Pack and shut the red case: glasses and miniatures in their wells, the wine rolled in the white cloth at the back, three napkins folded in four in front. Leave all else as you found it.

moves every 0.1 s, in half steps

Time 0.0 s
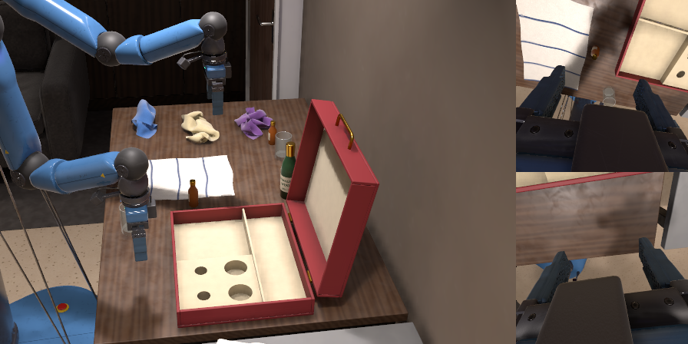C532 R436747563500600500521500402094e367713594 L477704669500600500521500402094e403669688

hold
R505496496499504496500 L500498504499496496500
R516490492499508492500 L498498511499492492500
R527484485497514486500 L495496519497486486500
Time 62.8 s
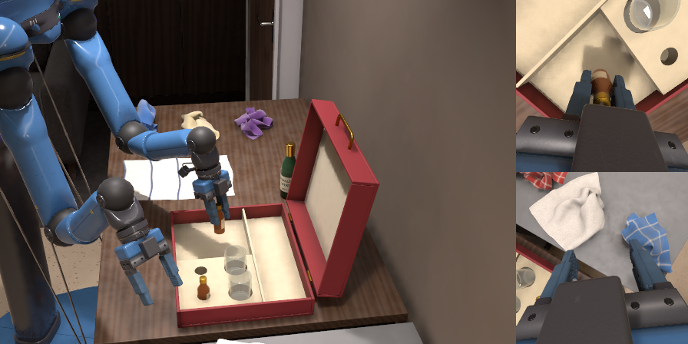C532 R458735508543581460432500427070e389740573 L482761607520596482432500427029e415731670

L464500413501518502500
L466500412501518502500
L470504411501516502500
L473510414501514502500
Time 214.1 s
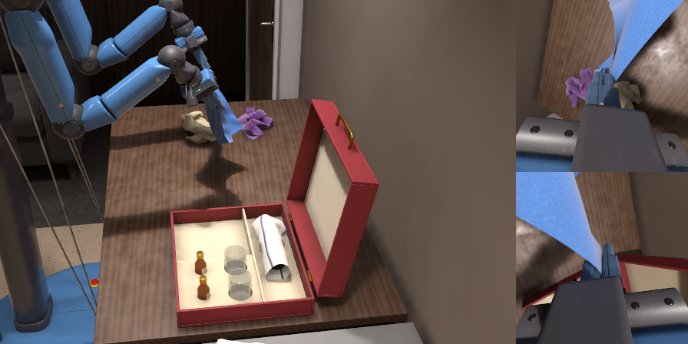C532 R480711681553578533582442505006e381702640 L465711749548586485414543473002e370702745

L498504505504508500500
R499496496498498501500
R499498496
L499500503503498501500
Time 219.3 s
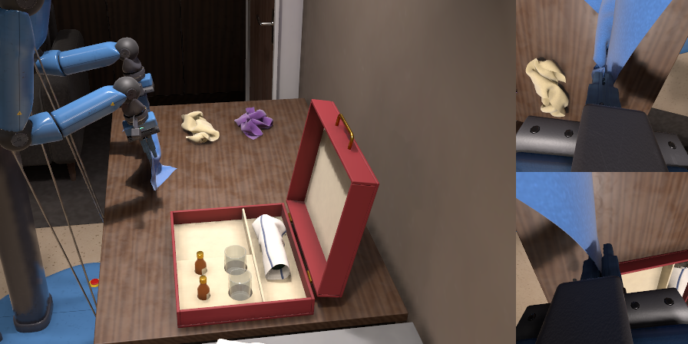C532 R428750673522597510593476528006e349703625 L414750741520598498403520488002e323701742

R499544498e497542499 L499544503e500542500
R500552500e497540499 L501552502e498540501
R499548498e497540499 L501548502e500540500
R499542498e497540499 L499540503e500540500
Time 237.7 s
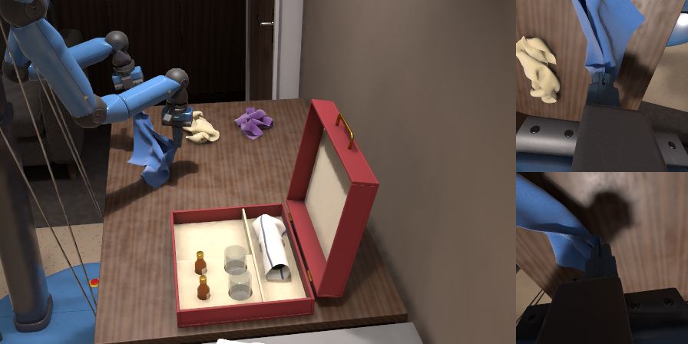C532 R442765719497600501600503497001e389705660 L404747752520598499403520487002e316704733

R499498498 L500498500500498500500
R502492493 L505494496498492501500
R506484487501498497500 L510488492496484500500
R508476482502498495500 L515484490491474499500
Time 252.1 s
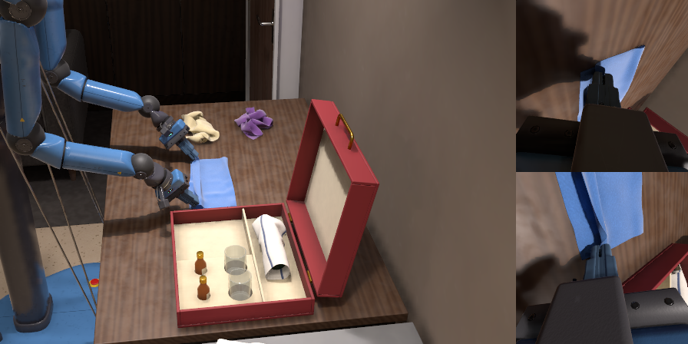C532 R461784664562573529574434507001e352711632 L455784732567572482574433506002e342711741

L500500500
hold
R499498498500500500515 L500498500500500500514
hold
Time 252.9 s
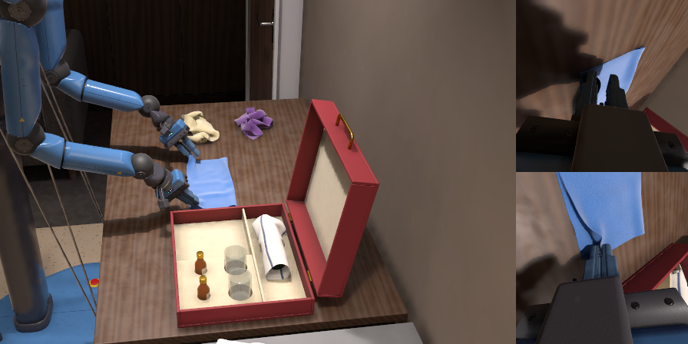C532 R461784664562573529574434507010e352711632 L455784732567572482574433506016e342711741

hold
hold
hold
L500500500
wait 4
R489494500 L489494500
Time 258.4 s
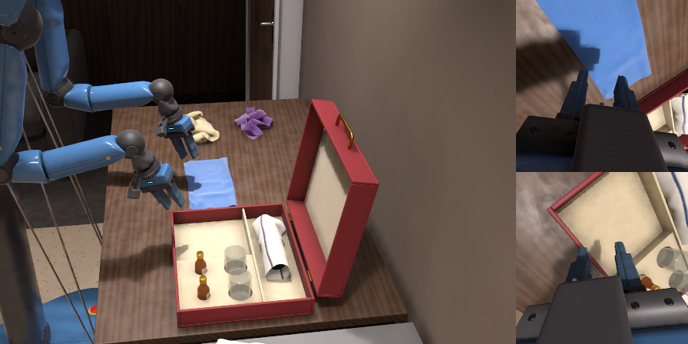C532 R451755620543589514588463471034e349708592 L454762695533594494581469451037e355711705

R496488506507520508500 L508484488510536505500
R495488504509518507500 L508486488510536505500
R495488504509518507500 L509486490511534506500
R495488504510520509500 L509486490511534506500
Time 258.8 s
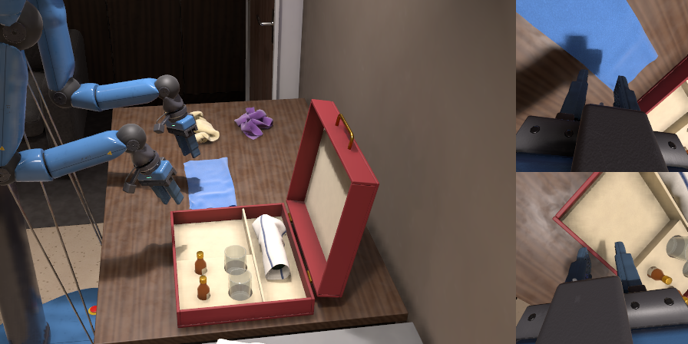C532 R450753621540591514584470456034e350708592 L456759693528596494566477428037e361711705

R496488506508520510500 L508484488513534506500
R498488505507520508500 L508484488513534506500
R496488506509518507500 L509486490510534505500
R496488506509518507500 L509488490510534505500
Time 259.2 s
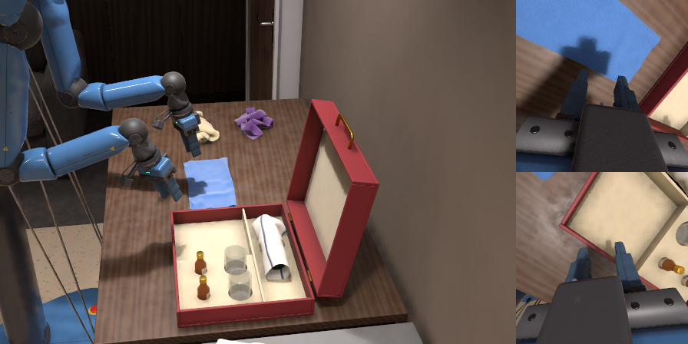C532 R449750622536592514579477443034e352709592 L458756691523597496548485413037e366711704

R496490506507520506500 L513488489508534505500
R496492506507520506500 L514490486506536504500
R496492506507520506500 L516492485505536502500
R496492506506520504500 L516496487505536502500
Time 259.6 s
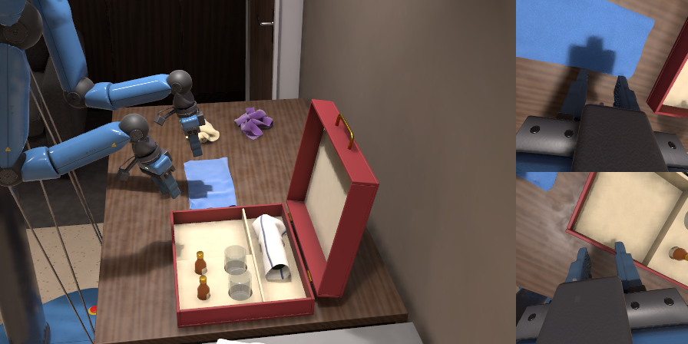C532 R448748623534593514569485429034e354709592 L461753688519598496519493402037e372710703

R494492507504520505500 L516496487505536502500
R494492507505522507500 L516494485507536502500
R496492506507522506500 L518494485507536502500
R495494504507520506500 L516494487505536502500
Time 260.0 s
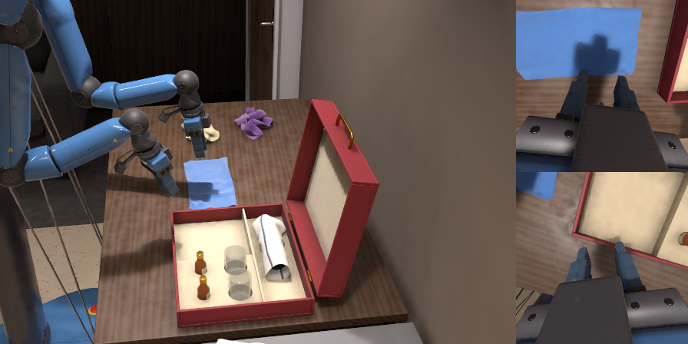C532 R447747625532594512559490420034e355710592 L464753685516599496495497400037e378709701

R496494506506520504500 L516494487505536502500
R496492506504518505500 L516496487505534502500
R497494503503512503500 L510498492503520501500
R499498503
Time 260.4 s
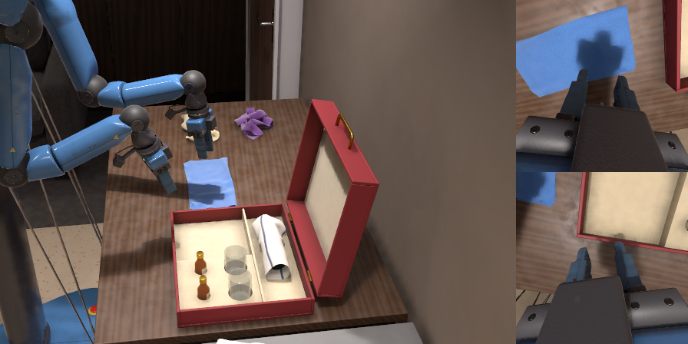C532 R447745626530595511546496411034e356710592 L468752682514599496469500405037e383708700

hold
hold
R497496503501508504500 L507496495503516501500
R496494506504518505500 L515494490505532502500
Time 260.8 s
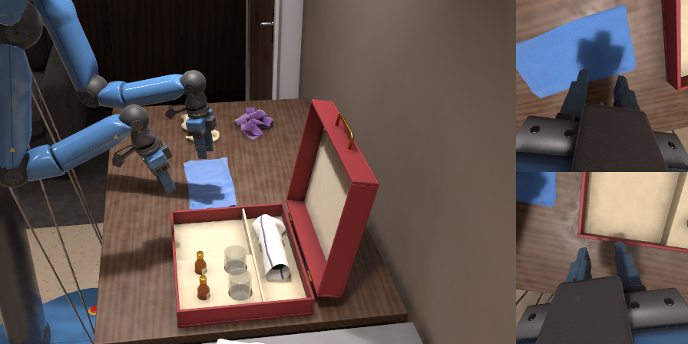C532 R446745626530595511545496411034e357710592 L468752682514599496468501405037e384708700

R498492505507520506500 L518494486505536502500
R496494506507520506500 L518496485505536502500
R494492507506522504500 L516496485505536502500
R494492507504520505500 L516494487505536502500
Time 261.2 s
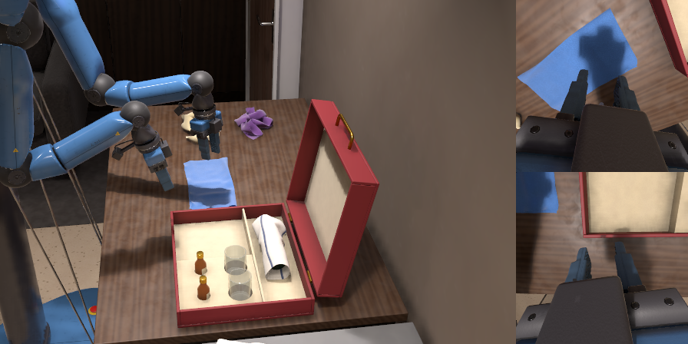C532 R445743627528595511529502404034e358710592 L472751679510599497440504420037e389706698

R494492507505520507500 L515494488505536502500
R496494506507520506500 L516494487504536500500
R498494507506520504500 L516496487504536500500
R497494508504518505500 L517496489503536503500
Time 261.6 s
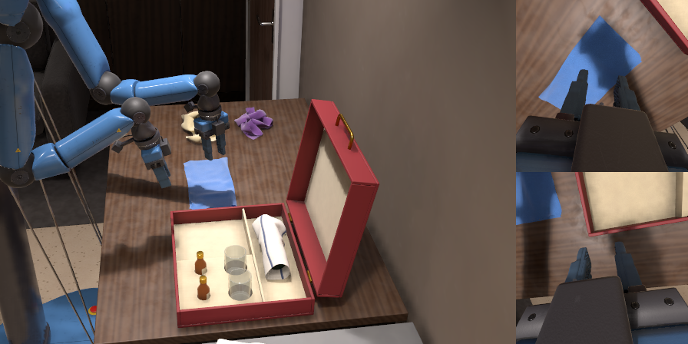C532 R444742629526596511513507401034e360710592 L476750676509600498420506440037e394703696

R497496508504518505500 L513498490503536503500
R498498507503518503500 L513498490503538501500
R498498505503516503500 L513498490501538502500
R496496506503516503500 L513498490501536504500
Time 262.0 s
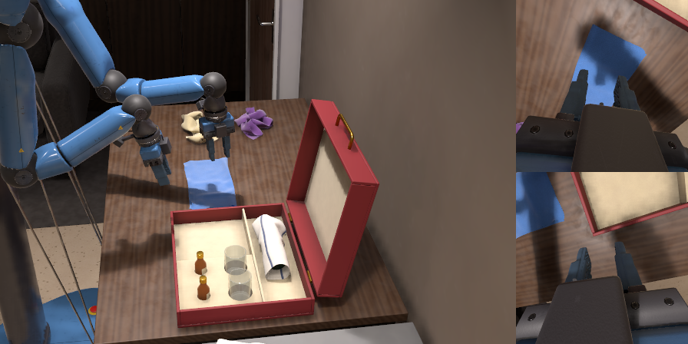C532 R444741630524596510501510400034e361711593 L479749674506600498408505462037e399701695

R497496508503516503500 L513498490501536504500
R498498507503516503500 L513498490503536501500
R498498507503518503500 L514498492503536501500
R498498507503518503500 L514498492501536504500
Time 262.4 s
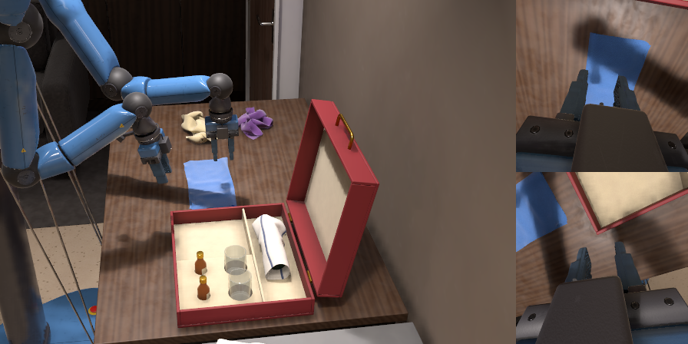C532 R443741632523597509489512401034e362711593 L482749672503600498401503489037e403698693

R498496507504516505500 L515496490501536504500
R497496508502516506500 L513498490503536501500
R497498508501516504500 L513498490503536501500
R497498508503516503500 L513498490501536504500
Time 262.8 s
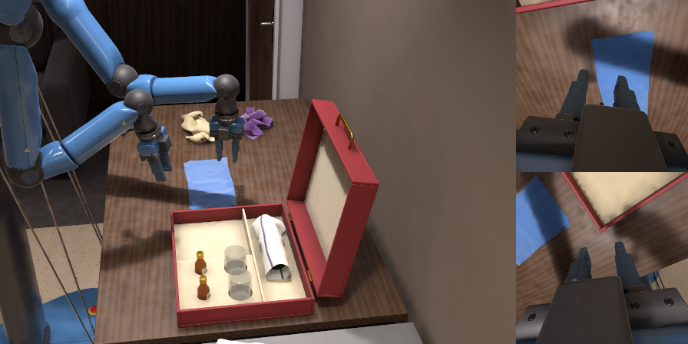C532 R443740633521597508475514404034e364711593 L485749670501600499401501517037e408695691

R498498507503516503500 L513498490501536504500
R498498507503516503500 L513498490501536502500
R498496507503518503500 L513498490501536502500
R497496508503516503500 L514496492503536501500
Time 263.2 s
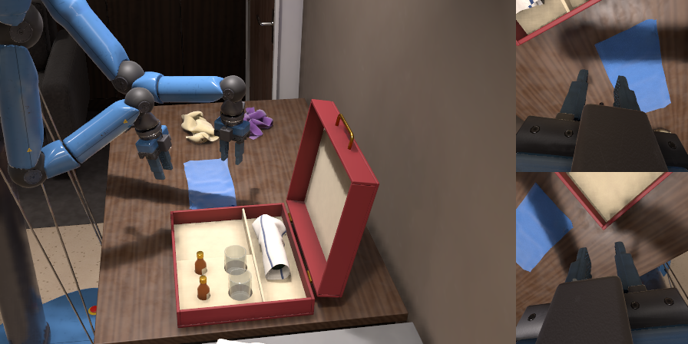C532 R443740635520598508463515408034e366711594 L488749668498600500410498544037e413691689

R498498505503512503500 L510498494503528501500
R499498503503508503500 L507498497501518502500
R498498501501504502500 L504500499501510502500
R498500501500502500500
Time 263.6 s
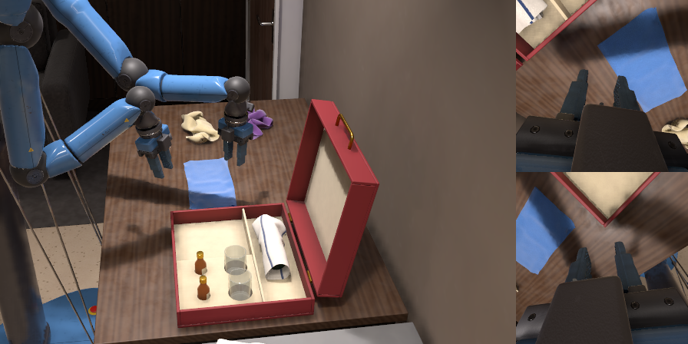C532 R442739636519598508455516412034e366711594 L490748667497600502420496560037e415689688

hold
hold
R500500500
R500508500e500508500 L500506500e498510501
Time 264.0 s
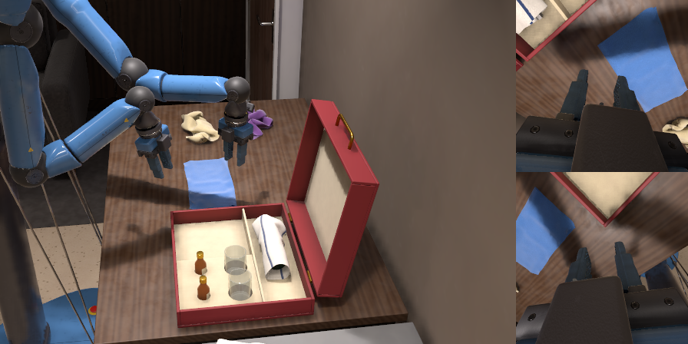C532 R442740636519598508455516412034e366711594 L490748667497600502420496560037e415689688

R500520500e500522500 L500520500e498524501
R500534500e500536500 L500536500e498536501
R500546500e499540498 L500546500e498542501
R500552500e497542497 L500552500e500542500
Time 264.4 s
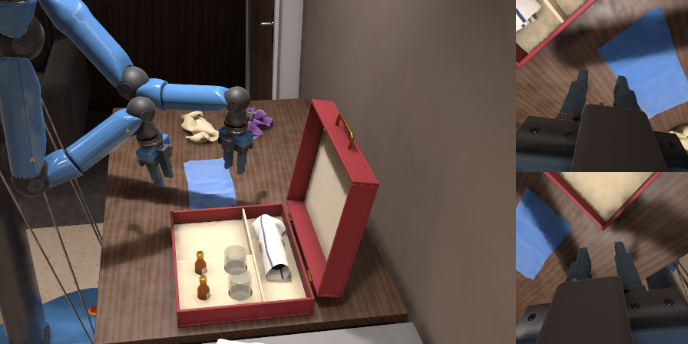C532 R442749636519598508455516412034e366718594 L490757667497600502420496560037e415696688

R500548500e497542499 L500550500e500542500
R500542500e500542500 L500540500e498542501
R500540500e500540500 L500538500e498542501
R500540500e500540500 L500540500e498542501
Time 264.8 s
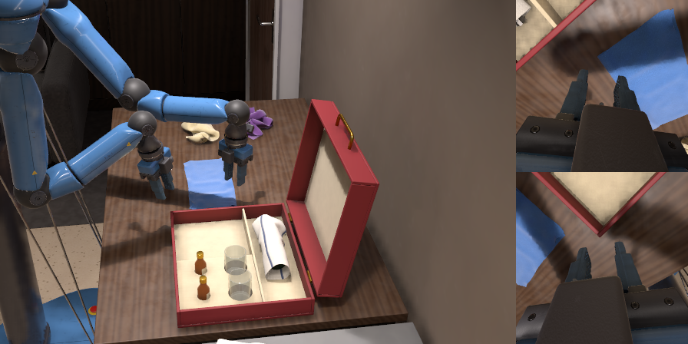C532 R442758636519598508455516412034e366727594 L490767667497600502420496560037e415705688

R500540500e500540500 L500540500e500542500
R500538500e500540500 L500538500e500542500
R500534500e503540501 L500534500e498542501
R500522500e505538502 L500522500e498538501
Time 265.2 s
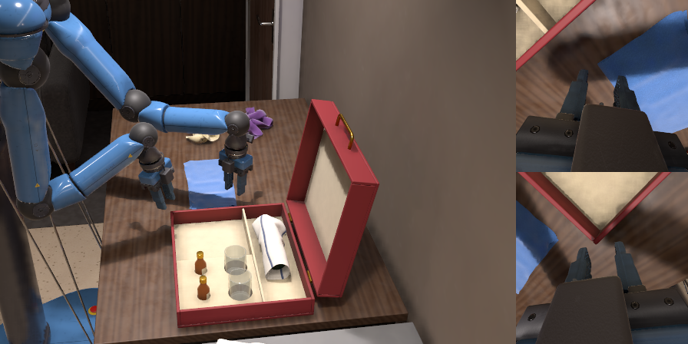C532 R442767636519598508455516412034e366736594 L490775667497600502420496560037e415714688

L500508500
hold
hold
hold
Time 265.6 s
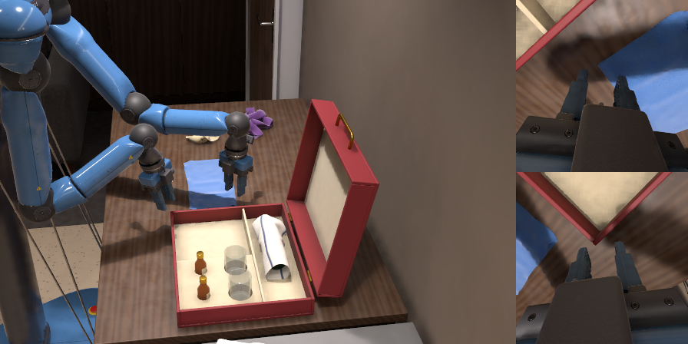C532 R442767636519598508455516412034e366739595 L490776667497600502420496560037e415716688

hold
L499524503500500500503
L500548504
L500556504
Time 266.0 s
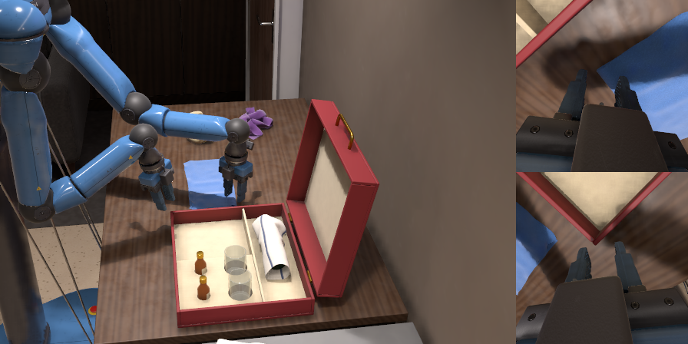C532 R442767636519598508455516412034e366739595 L490782667497600502420496560040e416716688

L501550502499500498500
L499530503
L498510501
hold
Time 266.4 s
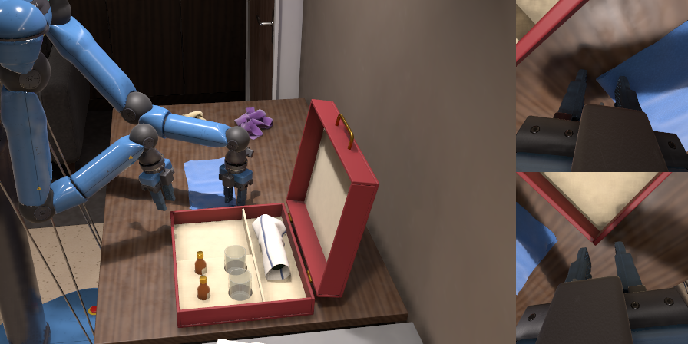C532 R442767636519598508455516412034e366739595 L490788668497600502420497560040e416716688

hold
L500504500
L500508500
L502508499
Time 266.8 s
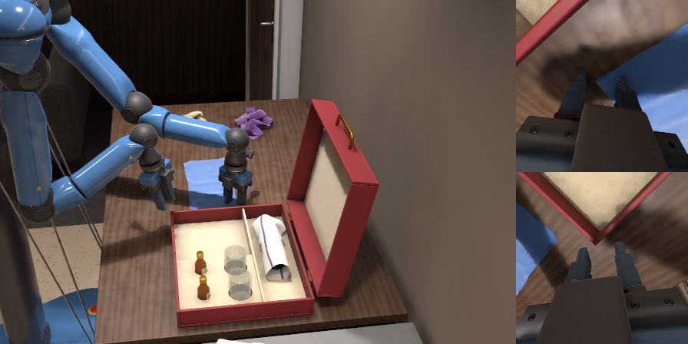C532 R442767636519598508455516412034e366739595 L490789667497600502420497560040e416716688

L502508499
hold
hold
R500502500
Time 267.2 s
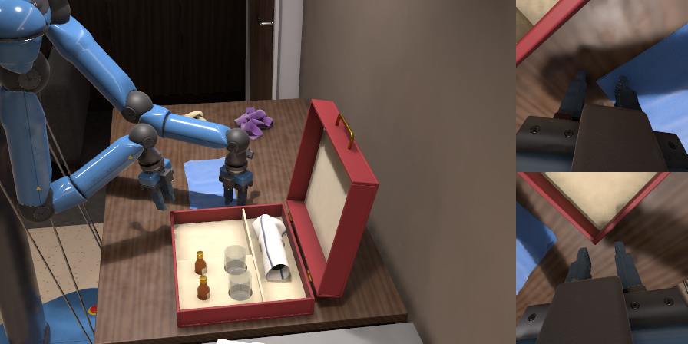C532 R442767636519598508455516412034e366739594 L490789667497600502420497560040e417715688

hold
L498508501500500500496
hold
hold
hold
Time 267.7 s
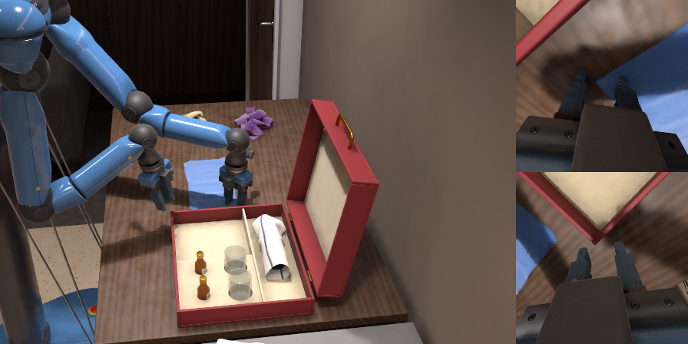C532 R442767636519598508455516412034e366739594 L490789667497600502420497560037e417715688

hold
hold
L498508501500500500495
hold
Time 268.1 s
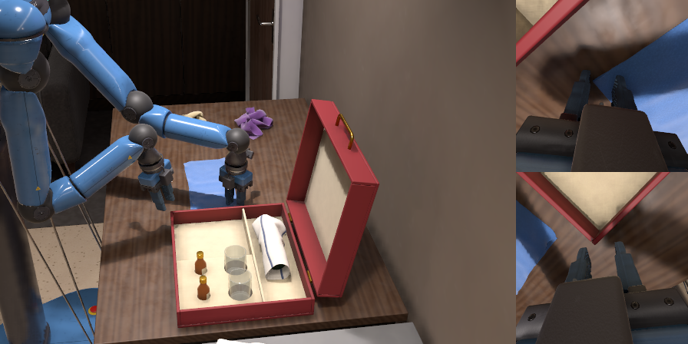C532 R442767636519598508455516412034e366739594 L490789667497600502420496560032e417715688

L499508503500500500495
hold
L498508501499500498494
L496508501
